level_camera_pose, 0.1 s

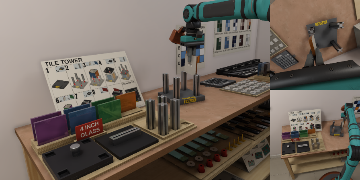R 280 166 1123, -3 100 7, -94 0 -35, 8. Base. Camera 371, -1 27 96, 100 5 0
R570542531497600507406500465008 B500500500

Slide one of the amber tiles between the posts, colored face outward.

R570545531498600504406500465000
